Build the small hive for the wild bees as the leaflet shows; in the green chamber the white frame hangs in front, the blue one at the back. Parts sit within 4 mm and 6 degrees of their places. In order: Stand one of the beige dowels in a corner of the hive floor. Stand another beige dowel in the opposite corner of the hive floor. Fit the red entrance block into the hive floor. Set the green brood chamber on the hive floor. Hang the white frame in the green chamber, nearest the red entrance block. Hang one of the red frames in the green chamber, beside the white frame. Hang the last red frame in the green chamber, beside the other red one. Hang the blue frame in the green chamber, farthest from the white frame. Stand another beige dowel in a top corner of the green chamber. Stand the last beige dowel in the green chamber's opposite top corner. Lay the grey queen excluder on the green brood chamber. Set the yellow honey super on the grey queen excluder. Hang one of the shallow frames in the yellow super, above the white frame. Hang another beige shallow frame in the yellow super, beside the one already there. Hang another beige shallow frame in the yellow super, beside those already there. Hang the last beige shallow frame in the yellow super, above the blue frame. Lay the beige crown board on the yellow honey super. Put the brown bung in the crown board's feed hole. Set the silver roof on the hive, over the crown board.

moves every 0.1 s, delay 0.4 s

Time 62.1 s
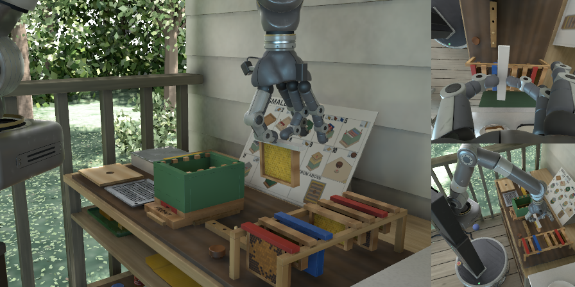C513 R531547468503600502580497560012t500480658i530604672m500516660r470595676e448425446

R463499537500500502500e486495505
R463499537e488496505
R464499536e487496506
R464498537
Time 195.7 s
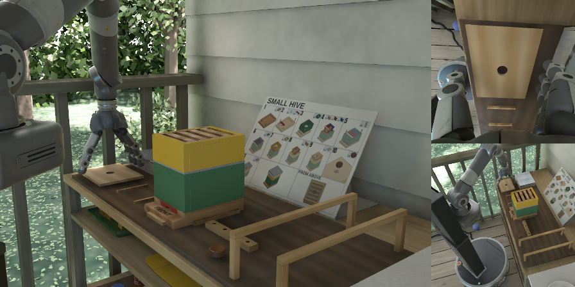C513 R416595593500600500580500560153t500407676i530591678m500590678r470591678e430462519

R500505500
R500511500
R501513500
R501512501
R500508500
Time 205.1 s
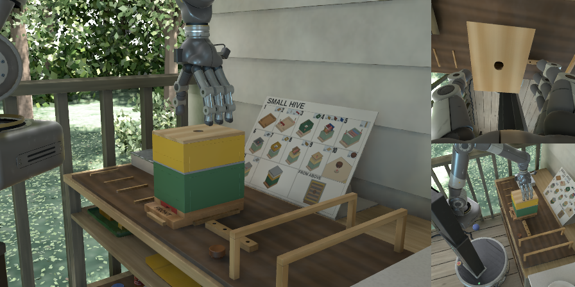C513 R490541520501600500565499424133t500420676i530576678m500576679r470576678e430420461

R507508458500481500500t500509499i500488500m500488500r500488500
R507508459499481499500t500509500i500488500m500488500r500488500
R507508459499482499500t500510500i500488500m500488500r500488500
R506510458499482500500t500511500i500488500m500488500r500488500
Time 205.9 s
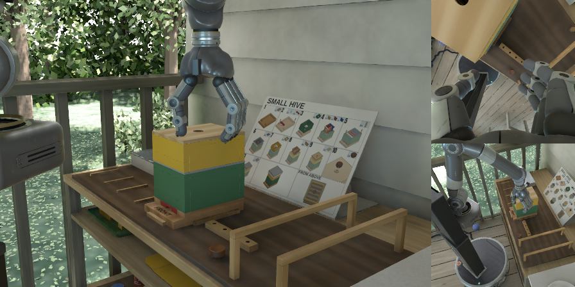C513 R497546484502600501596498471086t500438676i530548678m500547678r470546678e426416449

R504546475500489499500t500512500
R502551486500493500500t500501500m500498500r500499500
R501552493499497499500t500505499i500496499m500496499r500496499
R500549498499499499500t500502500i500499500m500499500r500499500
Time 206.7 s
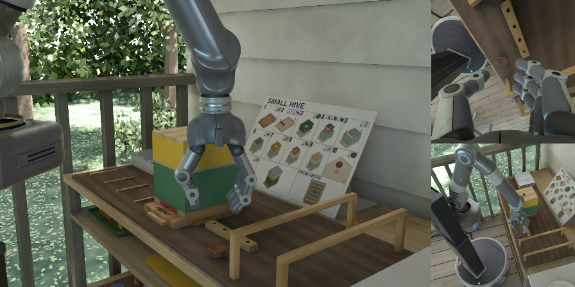C513 R502579459502600501599498511051t500459676i530533678m500533678r470533678e450426445

R500505500m500501500
hold
hold
hold
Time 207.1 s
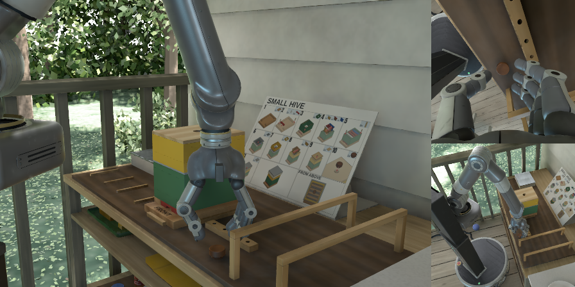C513 R502593459502600500599498511045t500464676i530531678m500532678r470531678e461434448

hold
hold
R500505501
R500511501
R500513500
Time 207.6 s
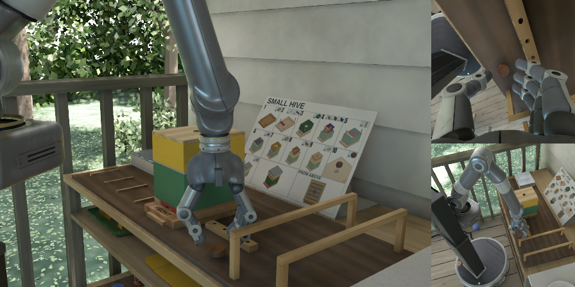C513 R502594459503600500599497511045t500465676i530533678m500533678r470533678e462435448

R500511500
R499508500
R500504500
R500502500
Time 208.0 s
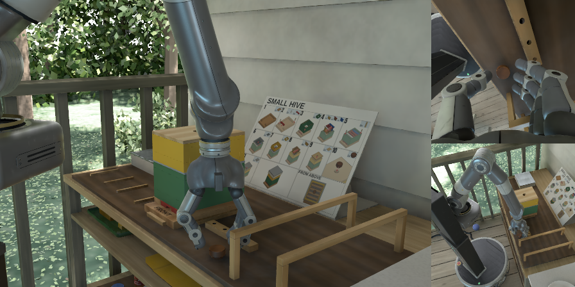C513 R502597459502600500599498511045t500465676i530533678m500533678r470533678e464436449

hold
hold
hold
Rt500508500i500492500m500492500r500492500
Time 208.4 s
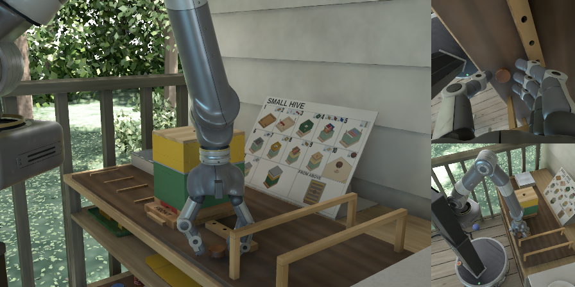C513 R502600459503600500599497511045t500465676i530533678m500533678r470533678e467439450

Rt500512500i500488500m500488500r500489500
Rt500511500r500489500
Rt500503500i500499500m500499500r500499500
Rt500504498i500500499m500497498r500500499
Rt500508497i500499499m500495498r500499499
R500497500m500494498r500498499
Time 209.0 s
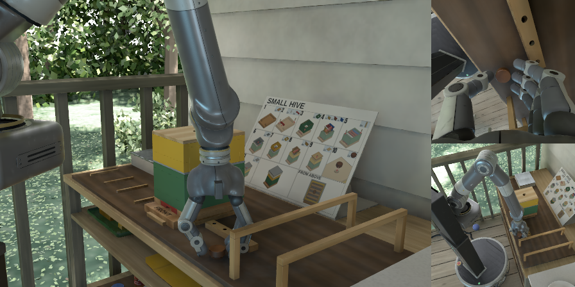C513 R502601459503600500599497511033t500470676i530527678m500526678r470527678e467439450

R500491500t500508497i500497499m500492498r500497499
R499482500t500507498i500497499m500491498
R500471500r500498500
R500460501
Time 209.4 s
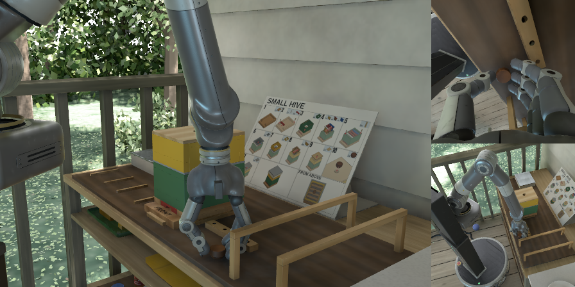C513 R502601459503600500599497511030t500474675i530523677m500527678r470523677e467439450

R499453503m500489497
R498450507500499500500
R498451513500498500500
R497454520500497501500
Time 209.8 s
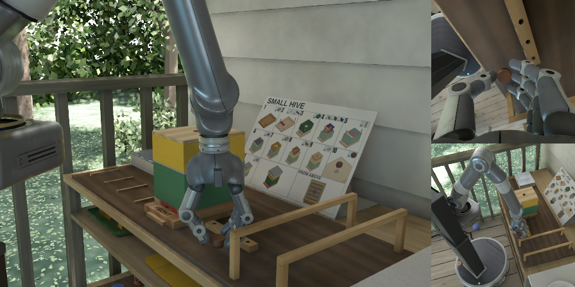C513 R502593459503600500599497511029t500475675i530520676m500527679r470521676e460433448

R496458528500495501500
R495463535500494500500
R494468540501494500500
R493474544501493500500
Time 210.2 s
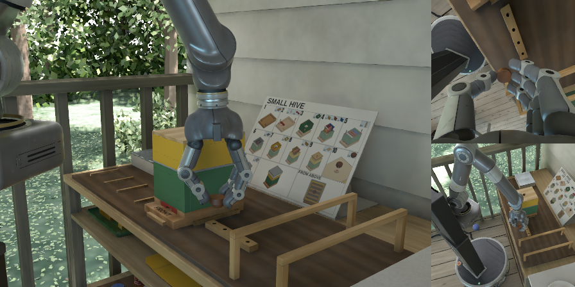C513 R501571462504600501599496512029t500475675i530520676m500527679r470520677e442422446

R492479546500492500500
R492481548500492500500
R492482548501493500500
R492482547501493500500e501501506
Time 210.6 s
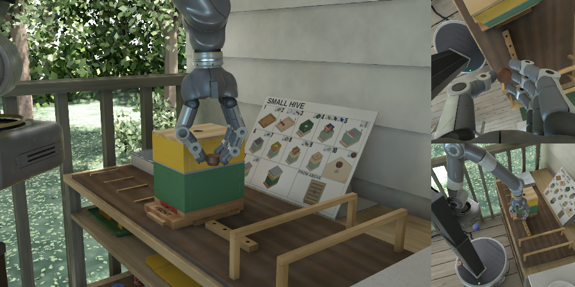C513 R499554476504600501598496520029t500475675i530520676m500527679r470520677e429417447

R492482547500492499500e503502506
R493485545500492499500e505502509
R493491542501493500500
R495500533501495500500
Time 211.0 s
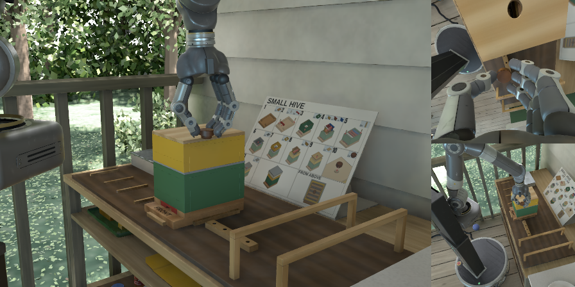C513 R495545497505600502595495532029t500475675i530520676m500527679r470520677e426417451

R496512522501497500500
R497518514501498500500
R499516506
R500511501
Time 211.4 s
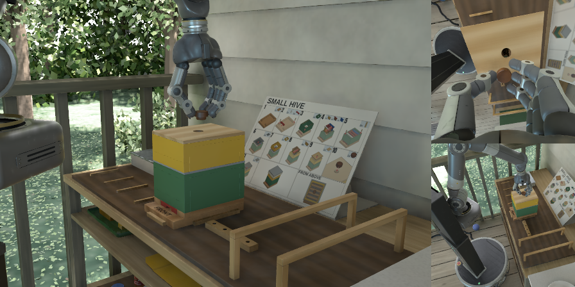C513 R491539517505600503590494543029t500475675i530520676m500527679r470520677e428418455

R500506499
R500503500
hold
hold
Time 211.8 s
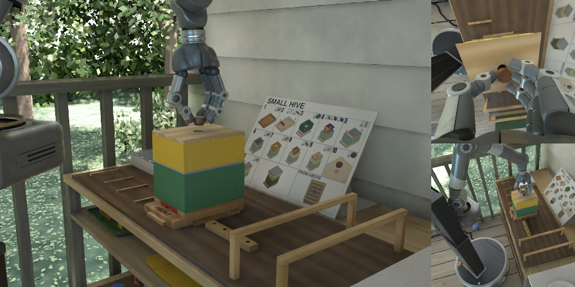C513 R490545524505600503589494546029t500475675i530520676m500527679r470520677e433420459

hold
hold
hold
hold
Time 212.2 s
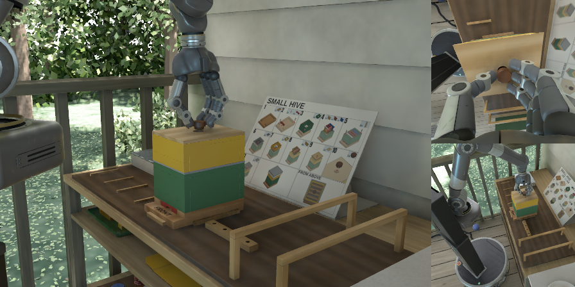C513 R490547524505600504589494545029t500475675i530520676m500527679r470520677e434421460

hold
R499500500
R499501500501499500500
R499502500
R500503500
R500504500
R500504500
hold
R500501500t500505499i500499500m500488496r500499500
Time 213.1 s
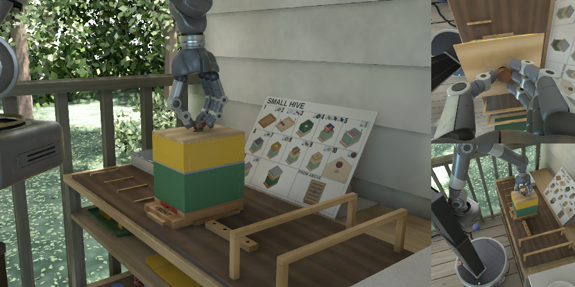C513 R489547524505600505588493546029t500475675i530520676m500527679r470520677e434421460

R500501500
hold
hold
Rt500505499m500492498
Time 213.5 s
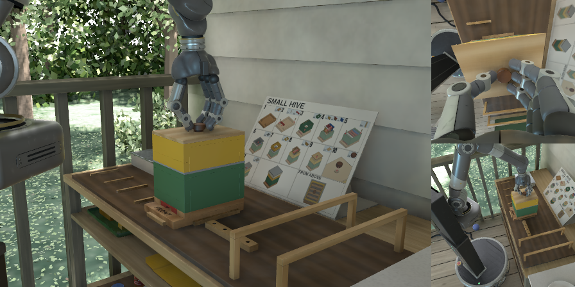C513 R489549524505600504588493546029t500475675i530520676m500527679r470520677e435421460

Rt500502499m500497499
Rt500499500i500501500m500501500r500501500
Rt500498500i500503500m500502500r500503500
R500499500t500496500i500504500m500503500r500504500
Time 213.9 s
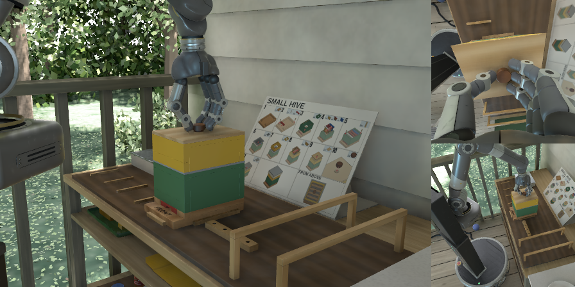C513 R489549524505600504588493546029t500474675i530519676m500526678r470519677e435421460

Rt500495500i500505500m500504500r500505500
R500500500t500493500i500510501m500506500r500510501
Ri500509501m500503500r500509501
Ri500507501r500507501
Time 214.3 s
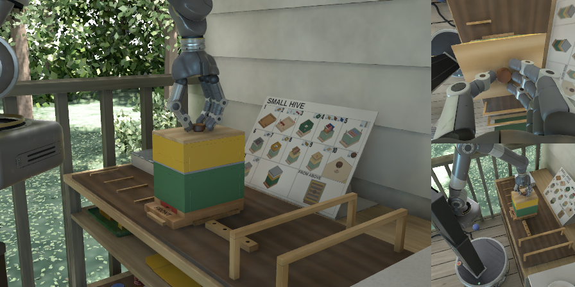C513 R489549524505600504588493546033t500473675i530520676m500529678r470521677e435421460

R500497500t500497501i500504501
R500495500
R500494500t500499500
R500494500r500501500
